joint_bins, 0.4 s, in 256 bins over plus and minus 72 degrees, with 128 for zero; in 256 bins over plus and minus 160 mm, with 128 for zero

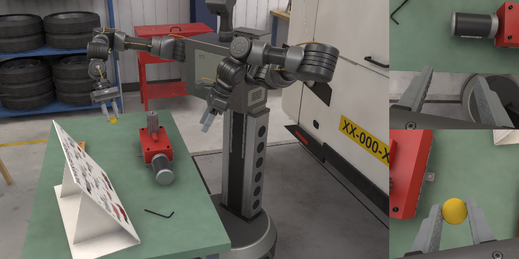R joints 103 45 -98 106 -58 19 -104, 545 -180 996, 8 52 -85, 99 -13 1, 31. L joints 129 55 -101 138 -69 12 -41, 442 253 1076, 33 -27 -91, -64 -77 0, 54. Torso joints 690. Base. Camera 1262 1070 1633, -62 -65 -45, -72 69 -1

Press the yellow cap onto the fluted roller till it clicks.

135 125 138 153 126 126 151 0 128 128 128 128 128 128 128 124 128 128 128 128
